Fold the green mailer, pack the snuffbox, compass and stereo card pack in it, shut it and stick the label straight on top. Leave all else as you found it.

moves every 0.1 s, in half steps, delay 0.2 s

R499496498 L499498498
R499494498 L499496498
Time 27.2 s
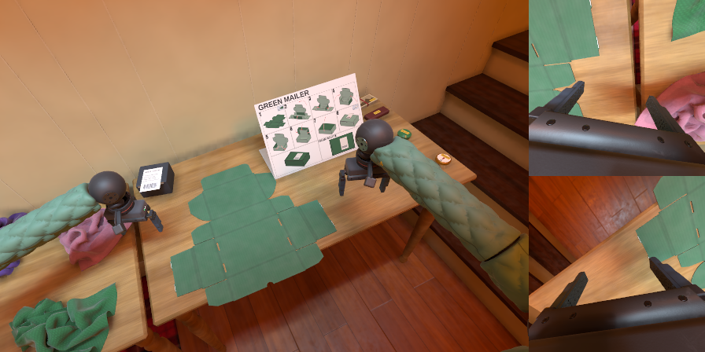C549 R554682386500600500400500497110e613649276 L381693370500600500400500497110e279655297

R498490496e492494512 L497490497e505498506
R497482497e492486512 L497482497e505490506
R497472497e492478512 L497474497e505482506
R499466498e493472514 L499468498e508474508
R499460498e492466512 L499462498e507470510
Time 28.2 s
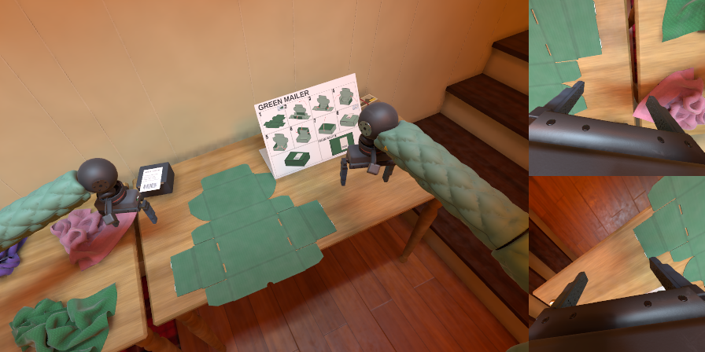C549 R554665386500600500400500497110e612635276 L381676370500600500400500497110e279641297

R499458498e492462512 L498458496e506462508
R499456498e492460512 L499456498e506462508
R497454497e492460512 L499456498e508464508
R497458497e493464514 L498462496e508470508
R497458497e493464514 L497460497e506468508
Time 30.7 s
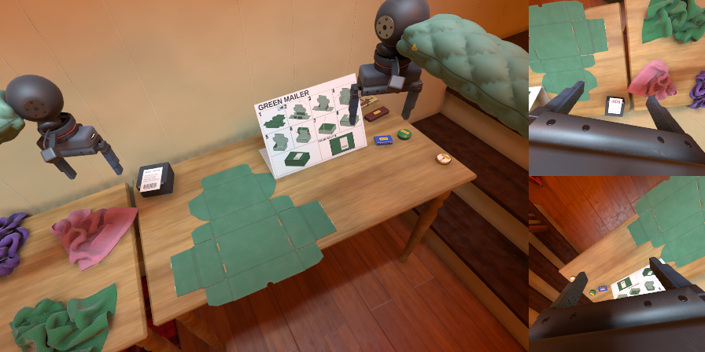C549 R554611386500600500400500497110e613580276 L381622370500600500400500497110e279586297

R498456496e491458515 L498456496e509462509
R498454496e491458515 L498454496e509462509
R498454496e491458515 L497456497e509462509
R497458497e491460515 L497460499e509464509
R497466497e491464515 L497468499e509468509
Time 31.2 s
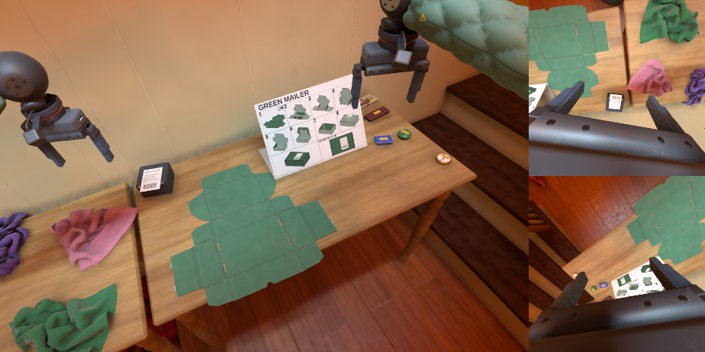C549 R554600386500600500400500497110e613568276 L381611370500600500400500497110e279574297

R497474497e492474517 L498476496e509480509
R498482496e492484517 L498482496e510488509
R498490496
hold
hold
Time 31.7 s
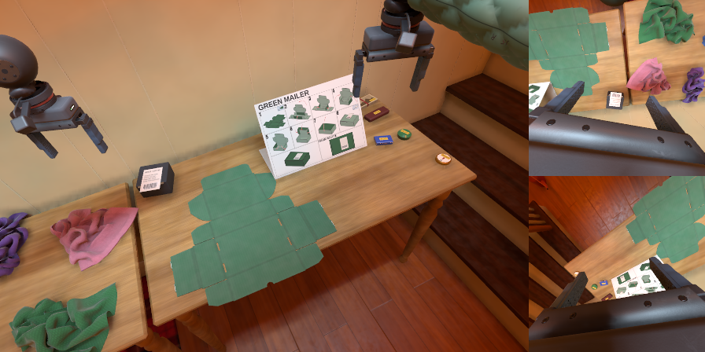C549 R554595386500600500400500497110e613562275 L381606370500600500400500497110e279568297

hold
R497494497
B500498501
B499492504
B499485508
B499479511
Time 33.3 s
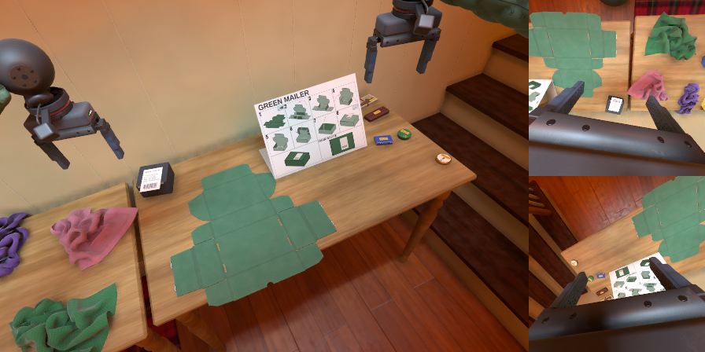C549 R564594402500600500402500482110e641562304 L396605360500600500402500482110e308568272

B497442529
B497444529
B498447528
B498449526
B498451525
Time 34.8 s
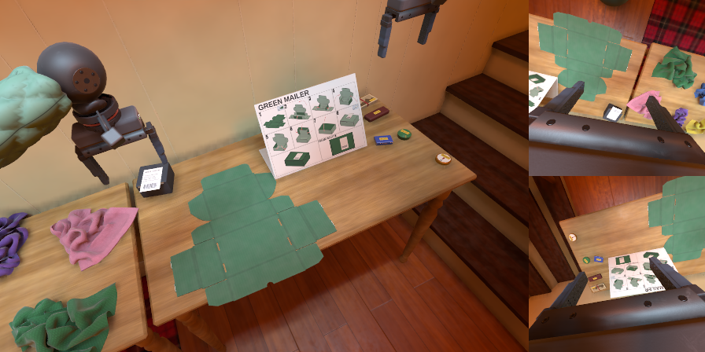C549 R576595430500600500408500461110e671562349 L421606352500600500408500461110e352568246

hold
hold
hold
hold
hold
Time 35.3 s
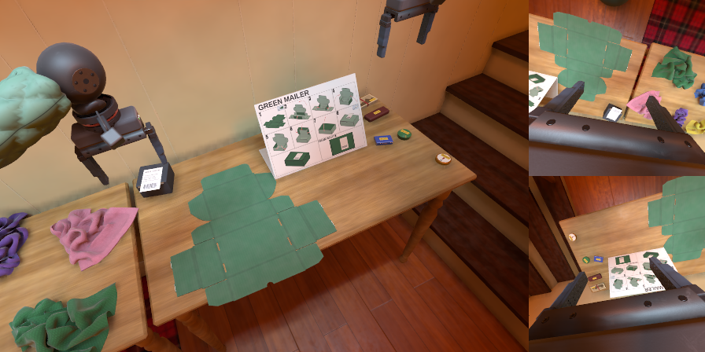C549 R576595430500600500408500461110e671562348 L421606352500600500408500461110e352568246

hold
R485504485503508507490 L502508505504490500492
R469518474505516517481 L510522517509480500484
R451540474505526526500 L514544537512470501500
R435558476502534534477 L515564559513460499492
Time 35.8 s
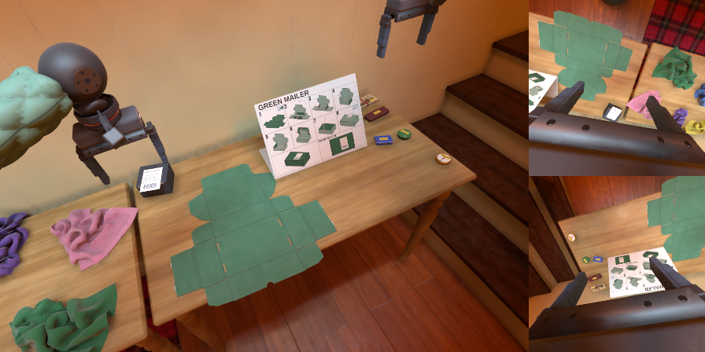C549 R574596428496600501407497465110e673564347 L421607353500600502410500457102e353569247

R424574477497538538500 L517578573513454494500
R415580472494544544490e507538497 L519588577512448488492e523548551
R410580466488548547500 L519590572511442480500
R414574459484548549490 L518586564508440474492
R417570456482546548500 L519584557503436468500
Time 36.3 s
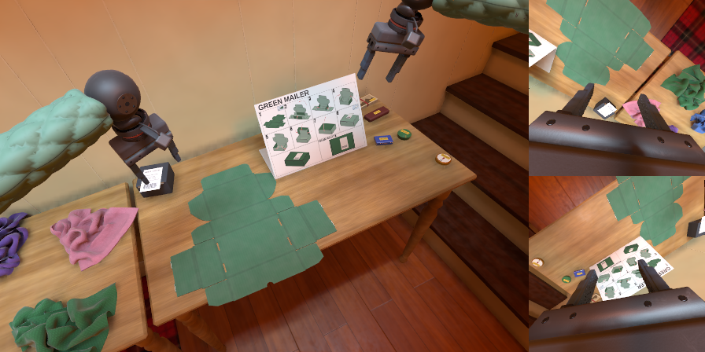C549 R555614422465594506406465498071e678573344 L426627371502599512435510425078e357580258

R421566456478544545491 L517582549498434461492e520572524
R426564456473542547500 L514584542492432453500e518578516
R430564455470542546490 L509586535486430445492e516586506
R435560452468540545500 L504582524482432440500
R438556449466538546491 L499578512476434436492
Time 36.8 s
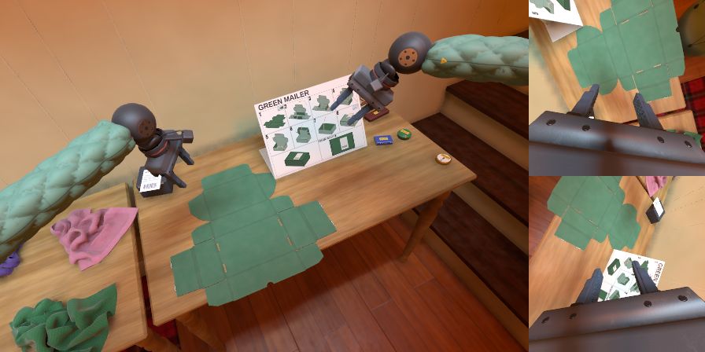C549 R535633411433574509436436543044e681584341 L431650385527595517495519402054e360599261

R447552449464538547500 L493572499473438433500
R452548447461536546500e491540504 L491566489470440432500
R461544447460534544500e489538505 L484562479468444433500
R466542447460532544500e485542507 L476562471465450432500
R466542443457532546500 L466574463462450429500
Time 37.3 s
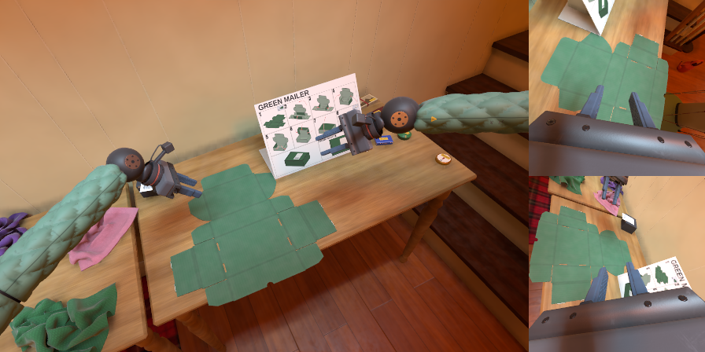C549 R521648399413546516483441579034e682593339 L430670387566572524551481416046e361622249

R469538446455534546500e481558506 L458580460461452432500
R471536445453534547500e479572503 L447580464463458437500
R471538441449532549500e478586499 L443572471468464444500
R472540438449532549500e471590500 L450552481476472456500
R474540437448532550500e465592500 L458534488483478466500
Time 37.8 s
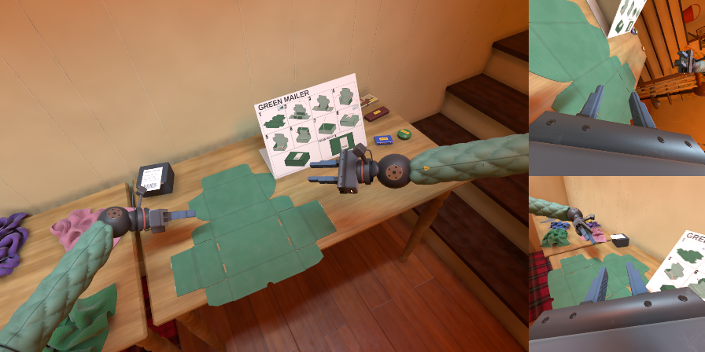C549 R513659385407517531528482594034e679607339 L419690378585535539550425457046e364643232

R475542434445534553500e456598500 L476516495492486482500
R476544436445534553500e450604496 L492504497498494495500
R476546432444534556500e443614490
R477548429444534556500e437620482
R478558422440538557500e430632470
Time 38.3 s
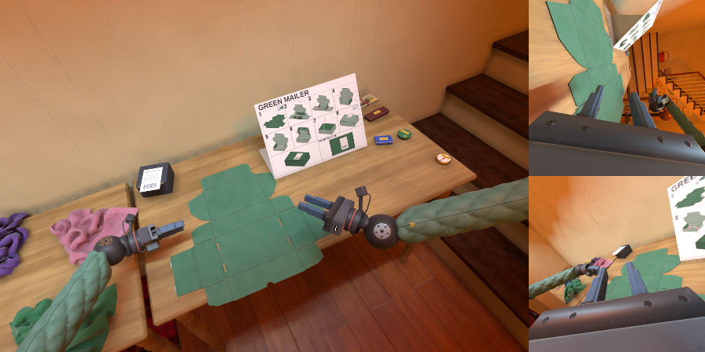C549 R507671369417497555548546575034e670632337 L412697376585522548538412472046e366649227

R481566419441540555500e426636456
R487582403440544553500e423644436
R492594390441544548500e423644416
R496594383445540540500e431630408 L502496499
R502582392456534528500e443602411
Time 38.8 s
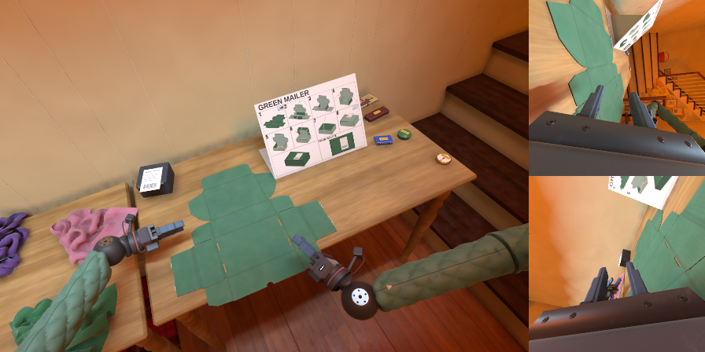C549 R502690346444501583529594518034e652669321 L412697376585522548538412472046e366649228

R505562412469526518500e459572427
R505546432477518512500e471550445
R503524462488510508500
R501506488
R502498499500500500500
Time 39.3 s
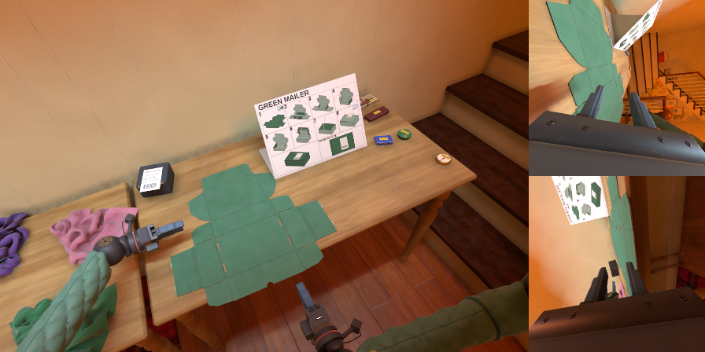C549 R502708322464520591508598481034e643687303 L412697376585522548538412472046e366649228

hold
hold
hold
R504496498 L503494497
R504494498 L505492498
hold
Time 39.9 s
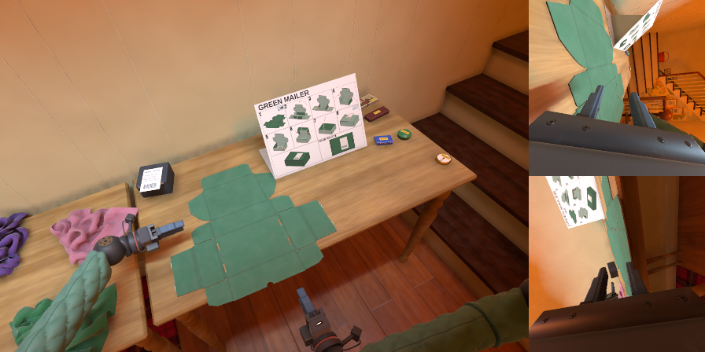C549 R502709322465521591508598481034e643687303 L412697376585522548538412472046e366649228

hold
hold
R495510509505500502500 L505496496
R487524519511500506500 L506494493
R475542533518500507500
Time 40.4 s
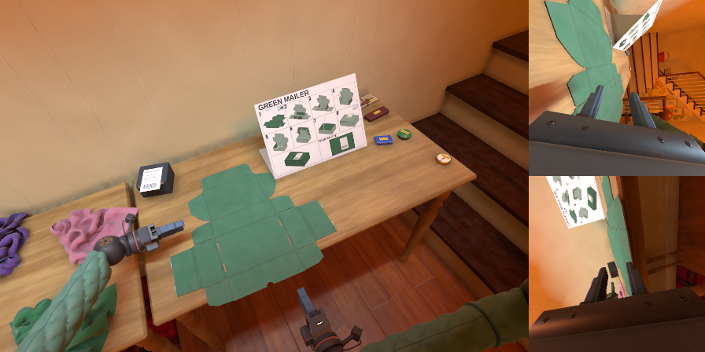C549 R502709322465519592507598482034e643687303 L412697375585522548538412472046e365649228

R467550543521500508496e457512512
R467544548519500509500e455510518
R472530550514500507492e462506519
R476516550508500503500e470502520
R481504550e477496523
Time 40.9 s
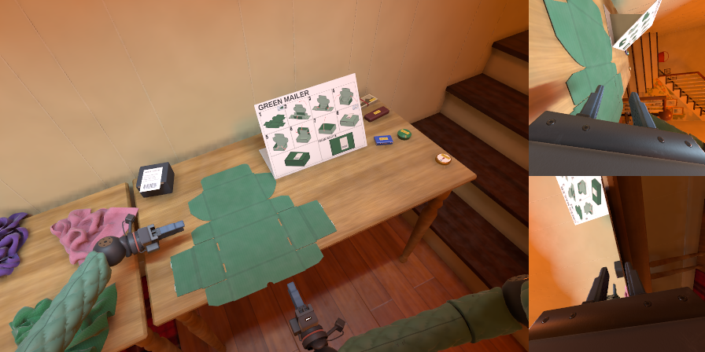C549 R494720334464501593500600499026e633690305 L412697375585522548538412472046e365648227

R487498539
R491496528
R497498512
hold
hold
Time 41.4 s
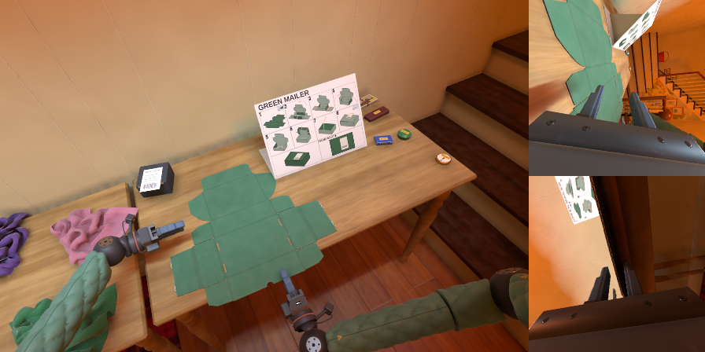C549 R490721343464500593500600500026e630689309 L412696375585522548538412472046e365648227

R502496499500500500475
hold
hold
hold
hold
hold
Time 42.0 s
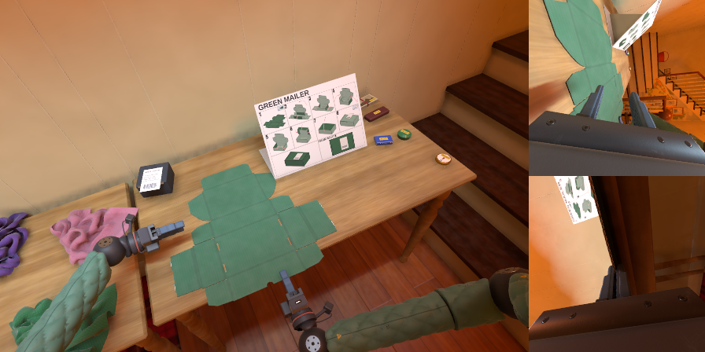C549 R490721343464500593500600500003e630689309 L412696375585522548538412472046e365648227

R503498497
R507498490
R512498482500498500500
R517498470
R520498461501498502500
R522498455501498502500e514500492
R524498455500498500500
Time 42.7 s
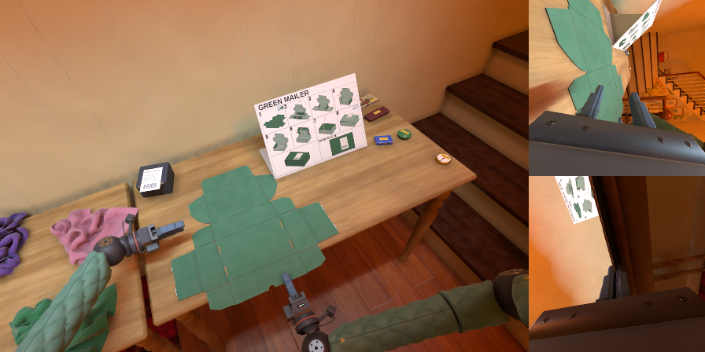C549 R492721339463501593500600499003e633690306 L412696375585522548538412472046e365648227

R522498455500498500500
R521498458500498500500
R518496466
R514498476500498500500
R508498488
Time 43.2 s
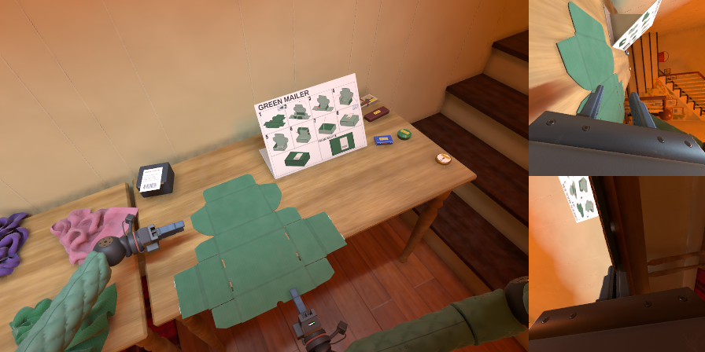C549 R497721327462501592500600500003e638690302 L412696375585522548538412472046e365648227

hold
hold
hold
R502508499511500506500e485502507
R502520499522500510500
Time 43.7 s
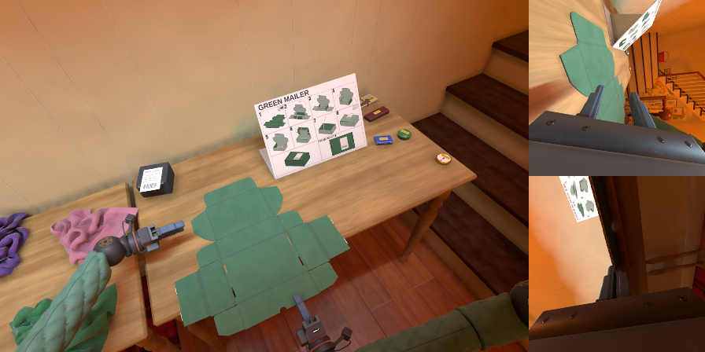C549 R498721325461501592500600500003e639690302 L412696375585522548538412472046e365648227

R499526498527500512500 L502498499
R499528498526500510500
R499526503526500510500 L502498499
R500526504525498511500 L504498498
R499526507525500511500 L504498498
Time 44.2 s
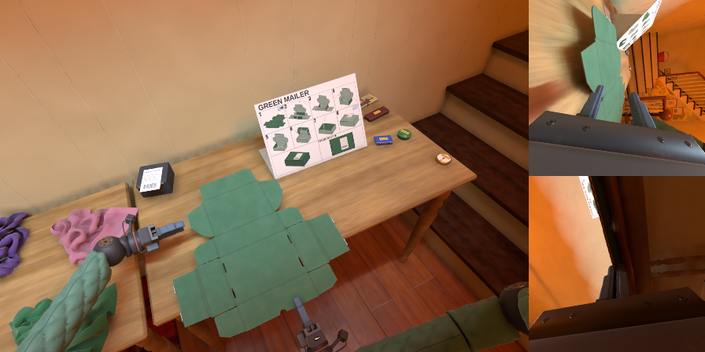C549 R498727325462475589490597523003e632693301 L412697375585522548538412472046e365649227

R499524507522500510500 L506498499500502500500
R500514504513500505500 L518496507501504497500
L537496514503506492500
L563496523506508484500
L576496528509508481494e564566546
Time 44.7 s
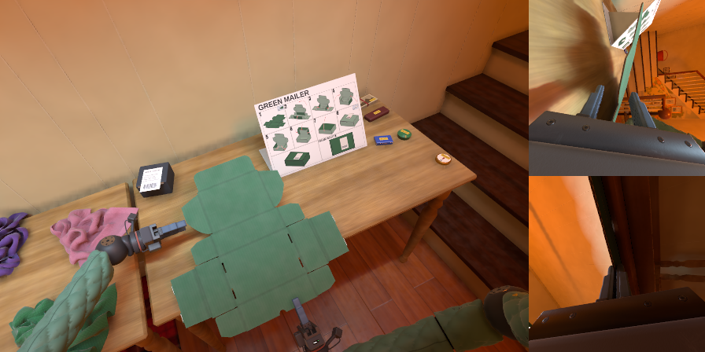C549 R498732327464457583483591539003e626695300 L416697377587519546535411470046e368651230

R502498499500500500500 L575496526509508481500e570568545
L567494523508508483491e571564541
L547492516506506489500e552544534
L535494509503504492500
L515494504
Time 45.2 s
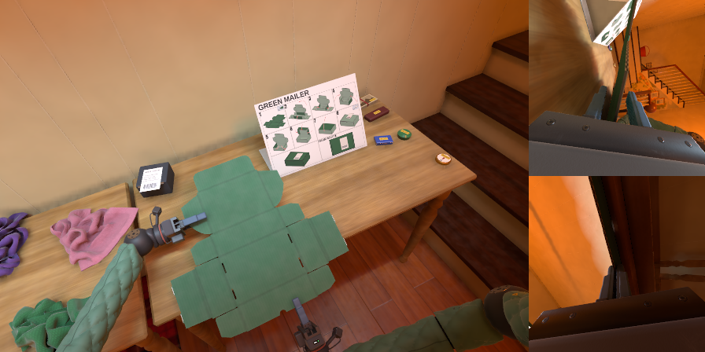C549 R498732327464457583483590539003e626695300 L433697383592502540518409462036e382665238

hold
L502496499500500500500
R500500500 L501496497500500500464
hold
L502496499
hold
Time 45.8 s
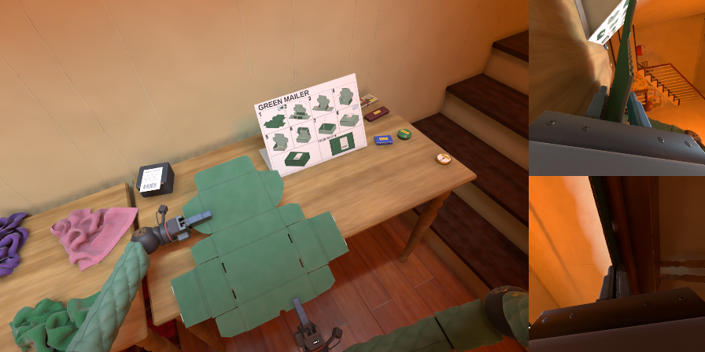C549 R498732327465457583483590539003e626696300 L435696384592500539517409461030e383666239

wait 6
L502498499
hold
hold
hold
R502492499484500494500e512490508
R503484497468500488500
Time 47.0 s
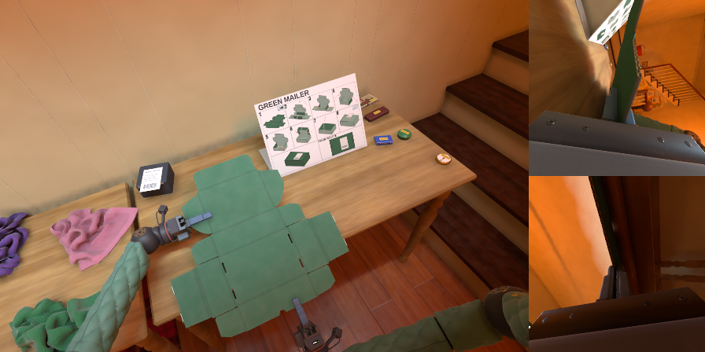C549 R498732327465457583483590539003e626696300 L435696384592500539516409462003e383666239

R504476498452500480500
R505470498441500476500e554478504 L504498498
R503466501434500475500e544476511
R500466504431502474500e531478517
R498466510431502472500e514480527
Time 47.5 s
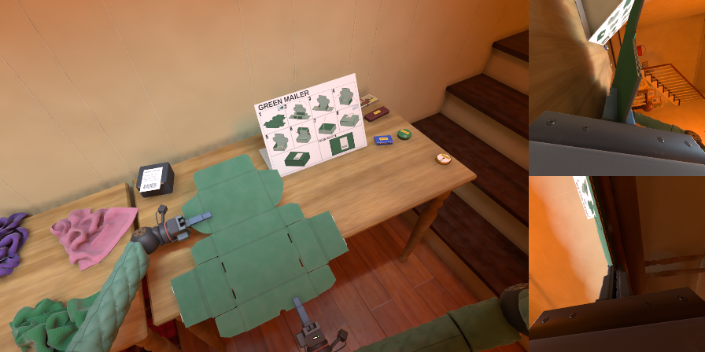C549 R498727325461496592498600504003e638690301 L434696384592500539517409461003e383666239

R498468514433502473500e498480536
R495472518434500475500e485480544
R494474520436500474500e472482550
R491476524434500475500e459484555
R491480528433502473500e449484558
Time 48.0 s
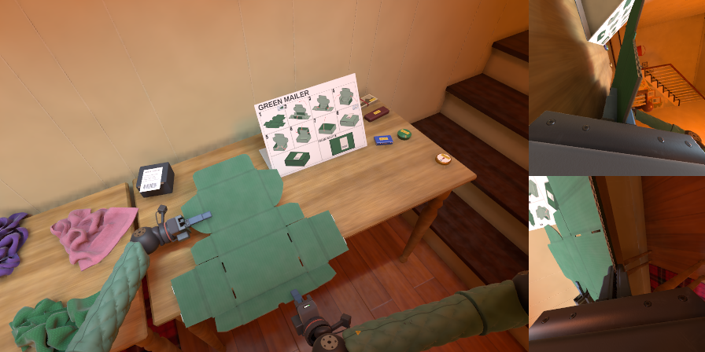C549 R497719327468558575523582447003e638685310 L434696384592500539517409461003e384666240

R489484529433502473500e442484556
R488488532433502473500
R488492532433502473500 L504498498
R489496534435500472500
R489500534435500472500e425484549
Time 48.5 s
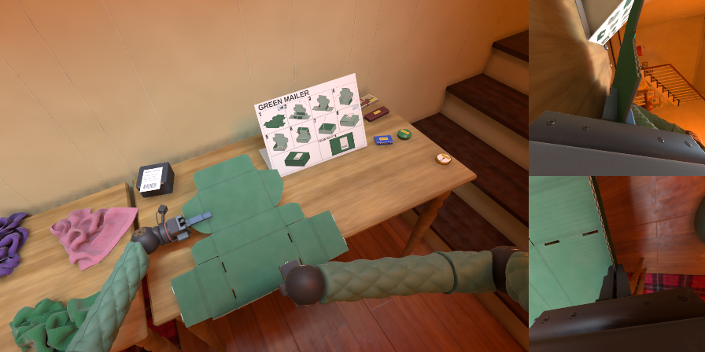C549 R495714334488596527538529412003e623682323 L434696384592500539516409462003e384666239

R490504531438500473500e434460569
R492506526449500479500e448450571
R496504519465502485500e464452557
R502500504499502498500e500458539
R509498490532500512500e535470519
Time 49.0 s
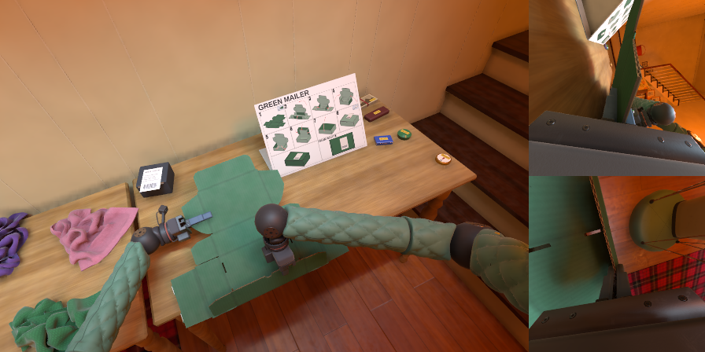C549 R491714341512595471538469413003e608673338 L435697384592500539516409462003e383666239

R515500476558500522500
R518502468575500530500
R518508468578500533500e566486490
R517512470575500530530e547462516
R515516474570500530500e534474511
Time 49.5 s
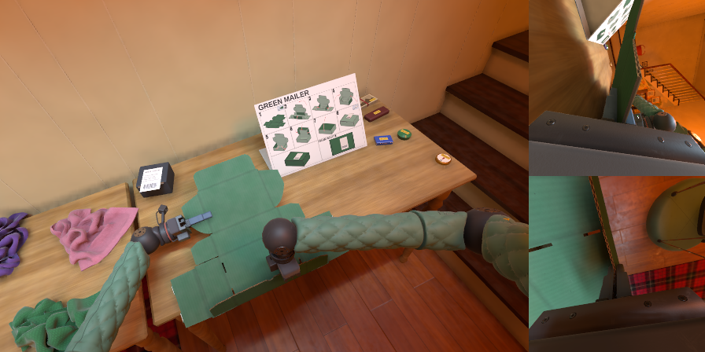C549 R493714336495599512539513409003e623668338 L435696384592500539516409461003e383666239

R514518476564500526500e526506484
R512516477554500522500e519524470
R511502475539500518500e513520475
R515486465525500511500
R518468457511500506500
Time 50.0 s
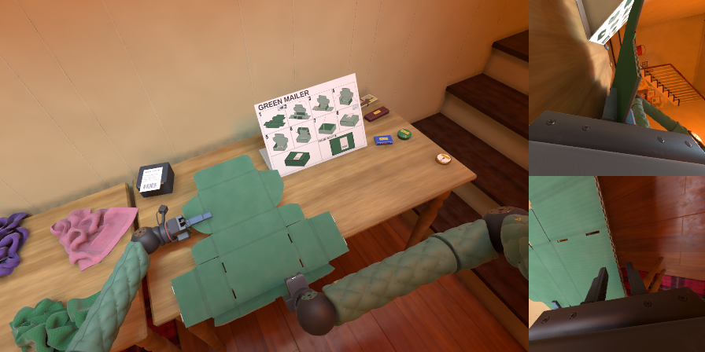C549 R496717329473573563528569433033e630668335 L434697384592500539517409461003e383666239

R504456481487508501500
R488452516461518496500
R471452548445524494500
R465456559438528495500e456484533
R463466565443542506500e457500517
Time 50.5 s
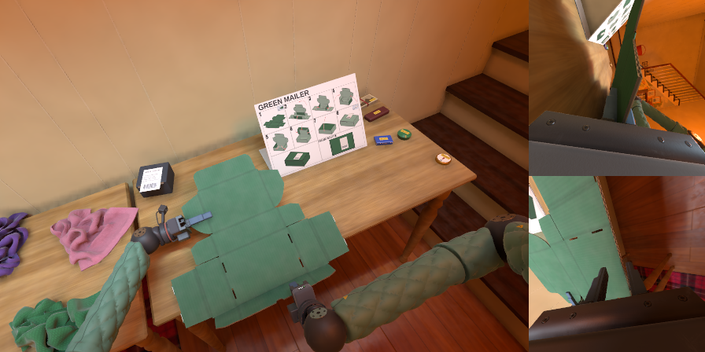C549 R497708327477579557521562424033e627669336 L435696384592500539517409461003e383666239

R468484565460558518500e465524491
R472502565476574524500e469542470
R475512566484584527500
R476516563489586529500
R476522563490586531500
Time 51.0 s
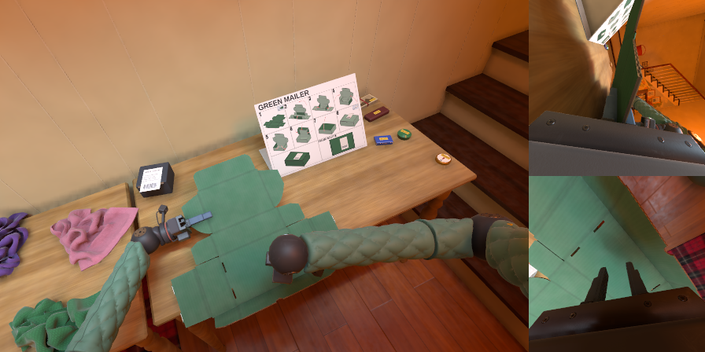C549 R487704344487594531471526408033e617675333 L435696384592500539517409461003e383666239

R479524555491582528500
R483530545492576526500
R489528529495556518500e469534464
R495524518498534510500e479520478
R500514509500514504500
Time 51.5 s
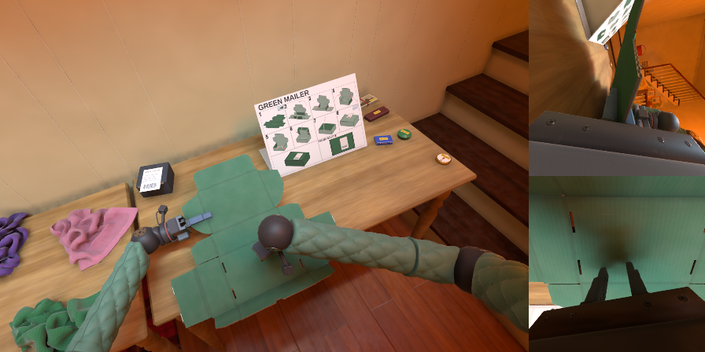C549 R481711359486594530412503452033e609689319 L434696384592500539517409461003e383666239

hold
hold
R500500500 L505490496505500502516
R500502500 L506486493511500504500
R499504503497500499500 L506484489516500506500
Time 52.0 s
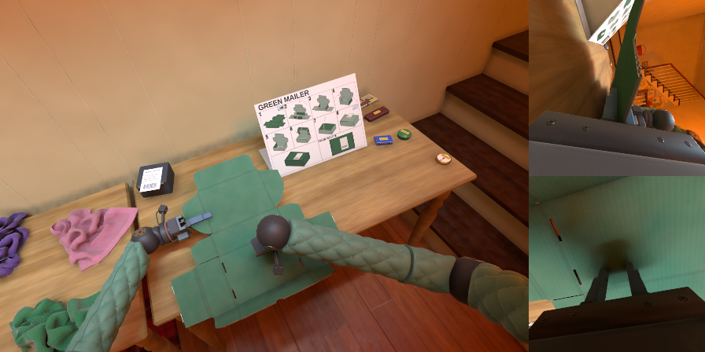C549 R480714361487594531408500461033e608690317 L435696384592500539517410461003e383666239

R499508503 L508486488518500507500
R499510503497500499500 L509488485524500509500
R500514504495500498500 L510490483529500511500
R500516504495500498500 L513492479530500513500
R500520504495500498500 L514496476530502513500
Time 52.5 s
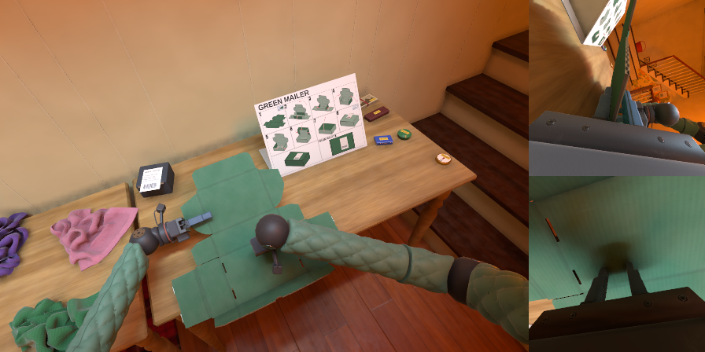C549 R480716361488595528408500461033e606690317 L435693381592500539523420445019e383668235

R500524504495500498500 L516496471534502513500
R502524504 L519490465537502514500
R501518502497500499500 L524480455545500517500
L526472445551500521500e498514457
L529474437556502523500
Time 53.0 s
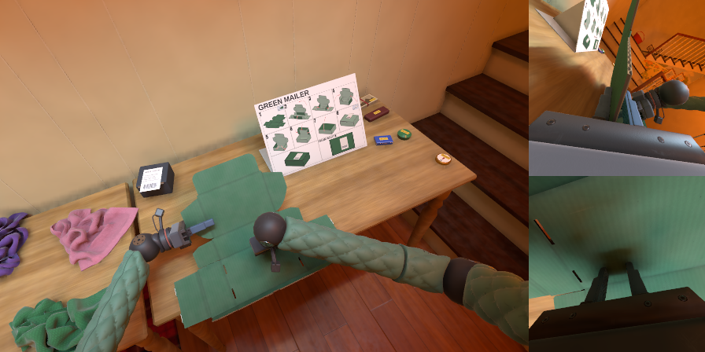C549 R480720362490597523408500461033e605690317 L439691373592500539534448421019e384672226

L529480437554502522500
L525488443548502518500
L520494456537502514481
L512496477521500508500
R503506501 L505498496
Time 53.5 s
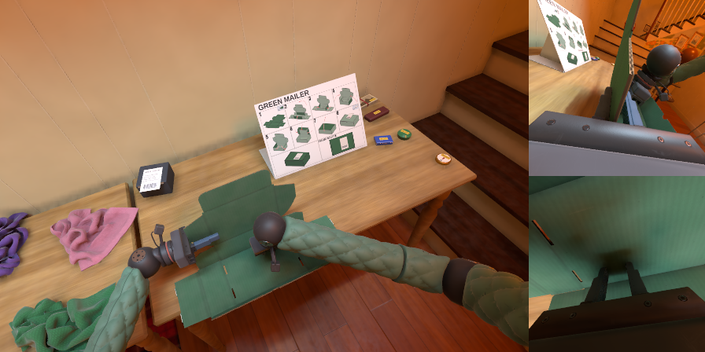C549 R480720362490597523408500461033e605690317 L445687359592500539539492408019e385677211

L501498506
L501498506
L502498504500502500500
hold
hold
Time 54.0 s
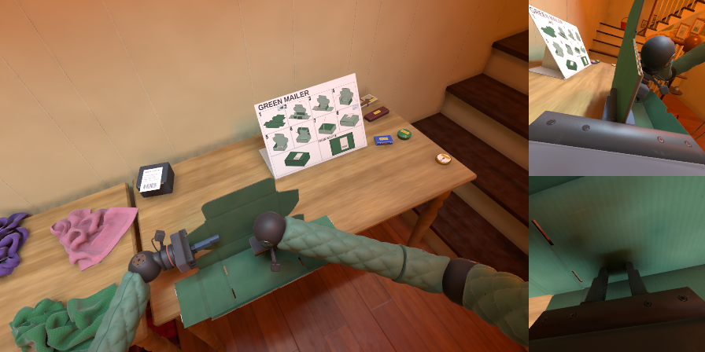C549 R479720362490597523408500461033e604690317 L445687359592500540540498408003e385677211

hold
L504500498
L504504498
L504508498
hold
L504510498
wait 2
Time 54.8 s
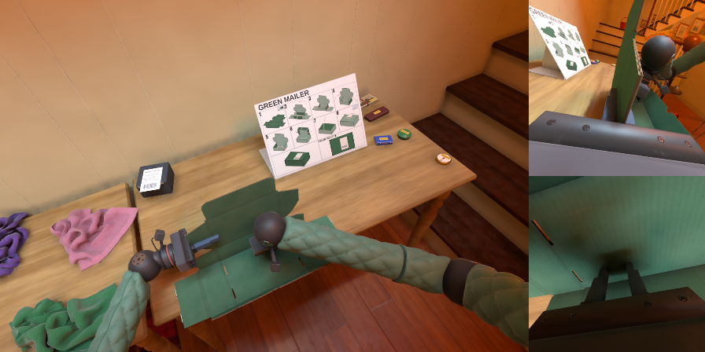C549 R479720362490597523408500461033e604690317 L445687359592500539539499408003e385677212

hold
R510490498
R523474497501500502497 L503512497
R543454503497498508500
R562446512489496516487 L505510496
R583460529477494532500 L506508495
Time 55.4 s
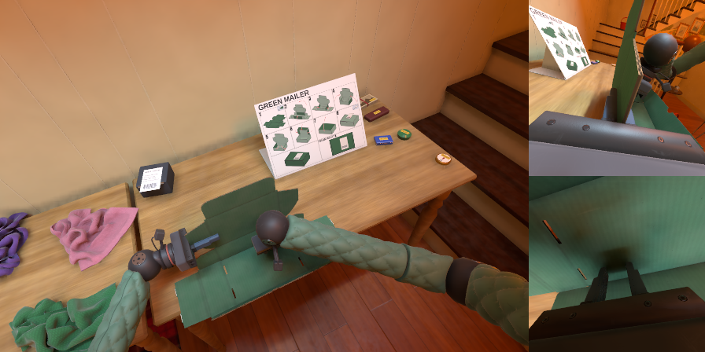C549 R484716363488597522408498461030e609690317 L445687359592500539539499408003e385677212

R597480546468492547490e621482472
R607488558463492554500e622478465
R607490564462492556491e604480463
R595492565463492554500e566488471 L503508497
R575494570464492547500e526496489
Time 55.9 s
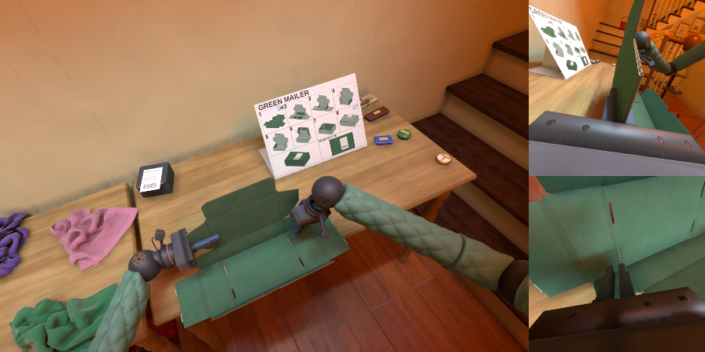C549 R508710375450586493421452462000e639685310 L445687359592500539539499408003e385677212

R521500572470492531500 L501510497
R468506567477492517500
R436512533487494506500 L500512496
R433514488
R458510455508504499500
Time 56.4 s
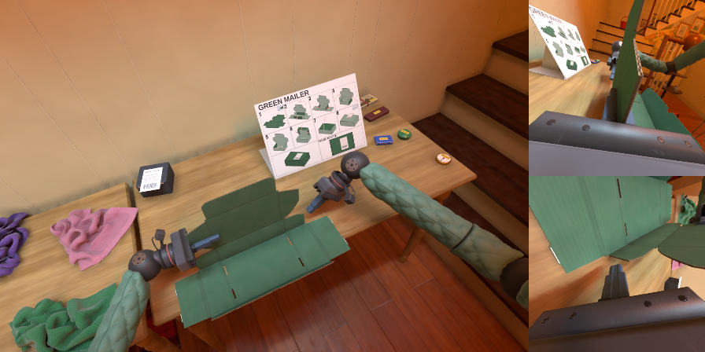C549 R511711392432566470439425473000e632685314 L445687360592500539539499408003e385677212

R490504443521508497500 L506510493
R506504436533512490500 L506508495
R505502432542516481500
R485506428550518474500
R471500439553518467500e492520468
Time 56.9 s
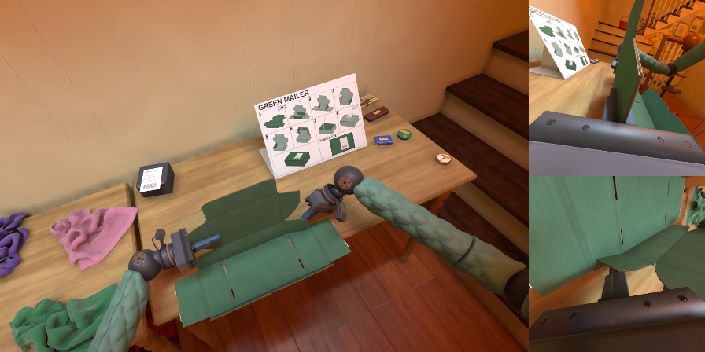C549 R507713378435576491431437463000e640688304 L445687359592500538538499408003e385677212

R455498448551516462500e453528484 L499510498
R445498459545516458500
R437498477535514456500
R437496495524512456500
R442496508514508468500
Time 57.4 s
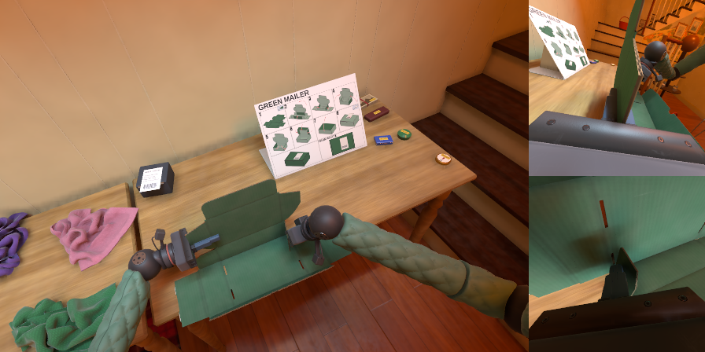C549 R495713366466588534412482457000e628694301 L445687359592500538538499408003e385677213

R452494515507504482500
R475496513503502492500
hold
hold
L505508496
